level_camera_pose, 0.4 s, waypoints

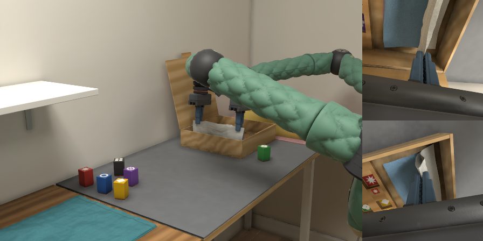R 231 458 1643, -8 99 -10, -60 -13 -79, 2. L 71 459 1765, -8 99 -10, -60 -13 -79, 2. Base. Camera 564, 0 25 97, 100 1 0
R558614661492599490440487421002 L518615691492599490440487421002 B500500500

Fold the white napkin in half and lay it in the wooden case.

R563621667488598485440481422005 L523621698488598485441480422005
